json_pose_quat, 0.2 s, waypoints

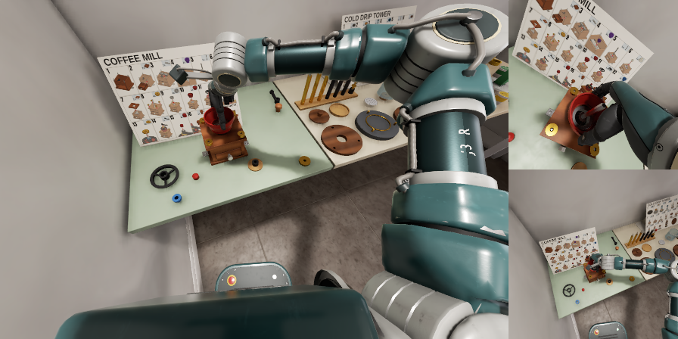R 566 75 166, -4 10 -99, 97 26 -1, 90, tips 14 -5 124, 24 100 125, 6 100 126, -10 43 56, -22 41 51. Base. Camera 124 -7 522, 54 -4 -84, -7 -100 0
{"arm": {"position": [0.566, 0.075, 0.166], "rotation": [0.049, -0.608, -0.792, -0.028], "gripper": 0.090, "thumb": [0.014, -0.005, 0.124], "index": [0.024, 0.100, 0.125], "middle": [0.006, 0.100, 0.126], "ring": [-0.010, 0.043, 0.056], "little": [-0.022, 0.041, 0.051]}, "base": [0.000, 0.000, 0.000]}

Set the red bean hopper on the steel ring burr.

{"arm": {"position": [0.566, 0.076, 0.157], "rotation": [0.048, -0.608, -0.792, -0.028], "gripper": 0.075, "thumb": [0.014, 0.007, 0.126], "index": [0.023, 0.094, 0.126], "middle": [0.006, 0.094, 0.126], "ring": [-0.010, 0.042, 0.056], "little": [-0.021, 0.041, 0.051]}}
